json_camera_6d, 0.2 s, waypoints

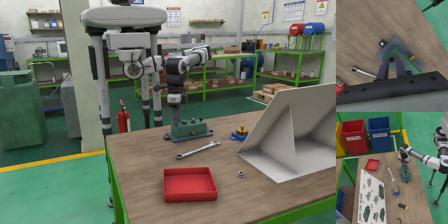R 35 37 963, 3 95 31, 21 -31 93, 19. Base. Camera 414, -3 -95 -31
{"arm": {"position": [0.035, 0.037, 0.963], "rotation": [-0.977, -0.034, 0.210, 0.210, -0.312, 0.927], "gripper": 0.019}, "base": [0.000, 0.000, 0.000]}

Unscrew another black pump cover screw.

{"arm": {"position": [0.035, 0.037, 0.963], "rotation": [-0.736, -0.189, 0.650, 0.676, -0.257, 0.690], "gripper": 0.019}, "base": [0.000, 0.000, 0.000]}
